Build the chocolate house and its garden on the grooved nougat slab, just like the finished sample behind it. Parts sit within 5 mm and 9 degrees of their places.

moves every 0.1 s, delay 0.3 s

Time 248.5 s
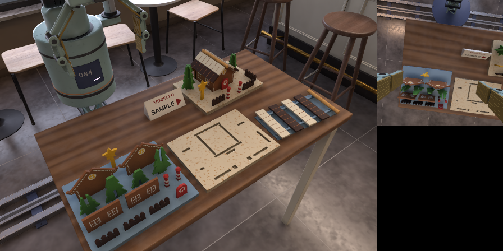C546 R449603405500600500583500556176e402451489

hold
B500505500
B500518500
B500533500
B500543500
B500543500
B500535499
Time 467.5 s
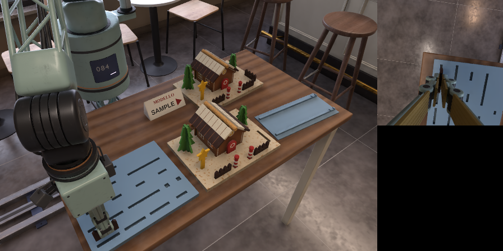C546 R451660327501600499445501583006e425510423

R540471532501515499500
R543479535501517498500
R545483535501519498500
R546487536500519498500
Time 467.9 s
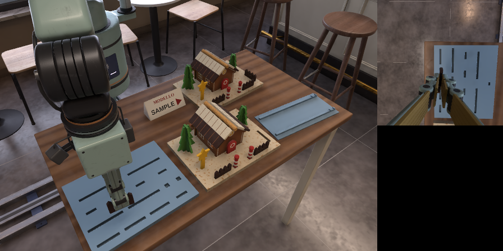C546 R464645337501600498459503591006e430498434

R546489536500519498500
R546492537500519497500
R547494537500519497500
R547496537500519498500
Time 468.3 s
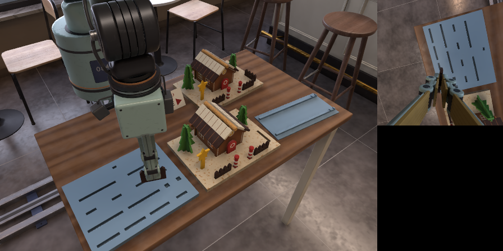C546 R483639352502600496485505599006e439490445

R547496537500520498500
R546499536499519498500
R546500536499519498500
R547501537499519498500
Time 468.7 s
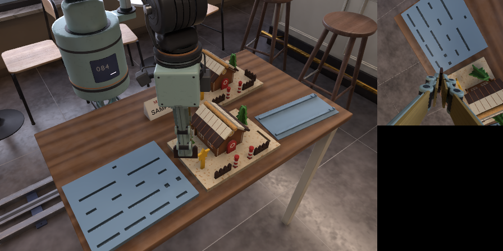C546 R502637367503600493514506599006e449486456

R547502537499519499500
R546505537499519499500
R546506537499519499500
R546509537498519499500
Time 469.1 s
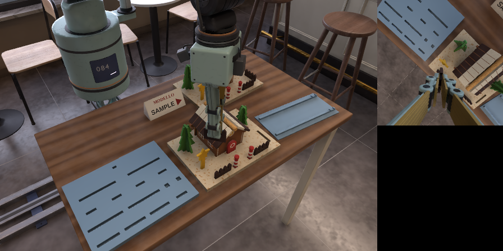C546 R521637382502599490540509591006e460484465

R545512536498519499500
R545516535498519499500
R543520534499517499500
R541528532499515499500
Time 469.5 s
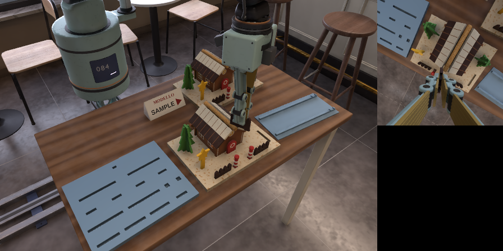C546 R540641397499599486564511576006e472487474

R536534529499512499500
R528539522499509499500
R519540515500505498500
R510536508500502498500
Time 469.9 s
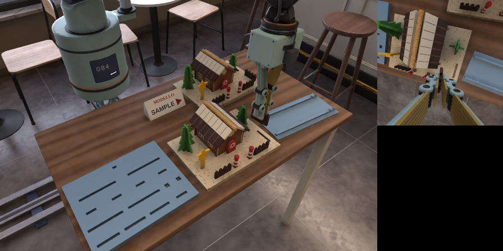C546 R557652409495599485579513560006e487495478

R504528504500501498500
R500519501
R499513500
R500507499
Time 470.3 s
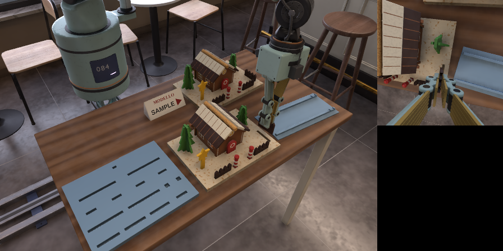C546 R563666414495599484582513555006e495504478

R500504499
hold
hold
hold
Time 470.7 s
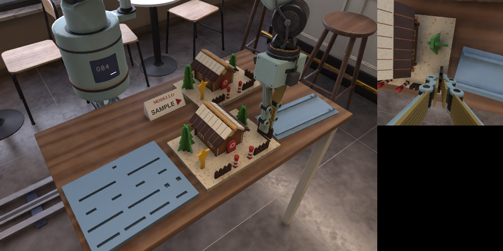C546 R563670414496599485583512555006e496506477

R500501500
R500504501
R500505501
R501504501
R501502501
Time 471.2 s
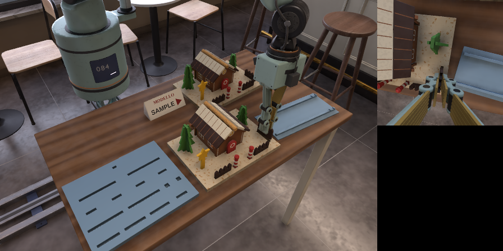C546 R563670414496599485583512555006e496506476

R500501502
R498501502501500500500
R498502500505500498500
R498503498509500498500
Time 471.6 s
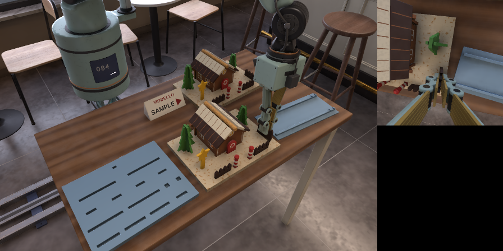C546 R563672414496599484582512555006e497507477

R498505497511500498500
R499506497509500497500
R499505498506500497500
R500504499
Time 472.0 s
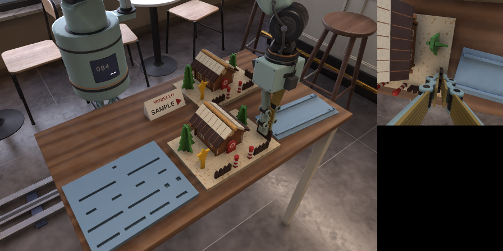C546 R562672414497600492583507556006e495509472

R500502499
hold
hold
hold
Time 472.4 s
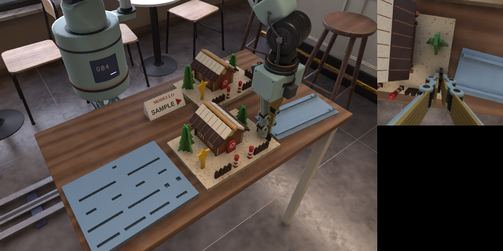C546 R562674413500600499583500556006e494510468

R500500500500500500516
hold
hold
hold
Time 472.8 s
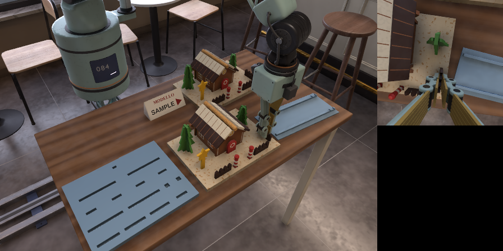C546 R562674413500600500583500556006e494510468

hold
hold
hold
hold
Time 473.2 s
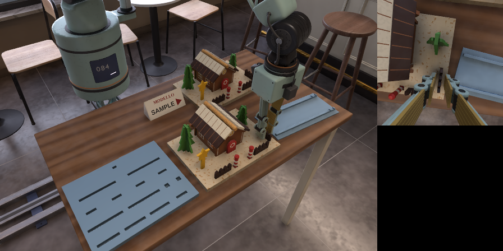C546 R562674413500600499583500556022e494510468

R500497500
R500493500
R500485500
R500479501
R498470503
R497463505500500500540
R495457507500500500540
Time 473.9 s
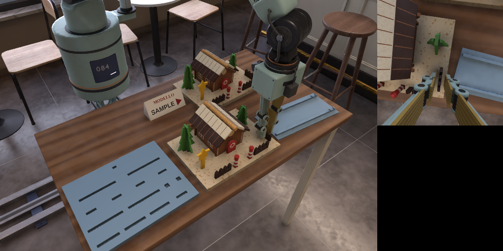C546 R562670413500600499583500556022e492507470

R494453509501500501540
R493452510501500501540
R493452510501500501540
R492452511501500501540
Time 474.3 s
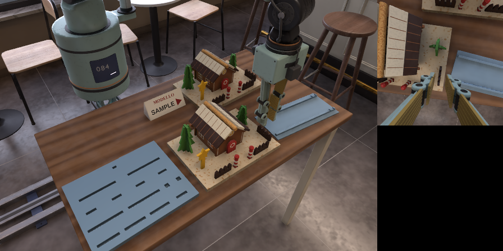C546 R561655415501600499583500556042e486496475

R492453511501500501532
R494459510
R495466508
R496475506
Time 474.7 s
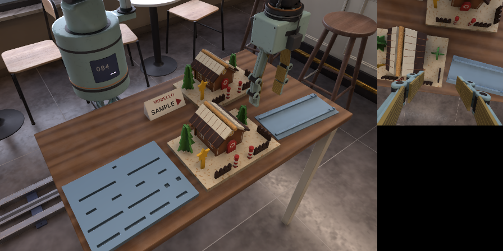C546 R558635419501600499583500556100e478485483

R497482505
R499490503
R500495501
hold
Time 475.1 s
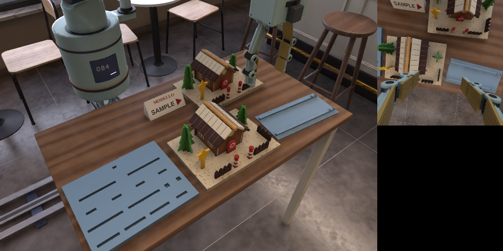C546 R555622423501600499583500556110e473479487

hold
hold
hold
hold
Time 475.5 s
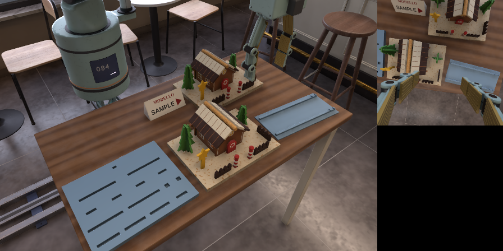C546 R555620423500600499583500556110e473479487

hold
hold
hold
hold
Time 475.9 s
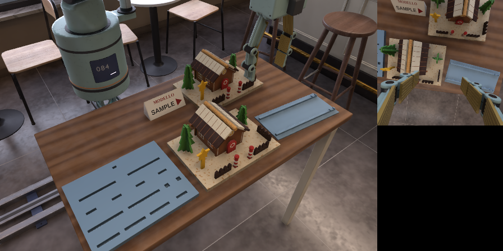C546 R555620423500600500583500556110e473479487

hold
hold
hold
hold
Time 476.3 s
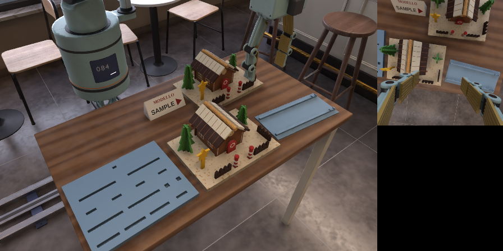C546 R555620423500600500583500556110e473479487

done
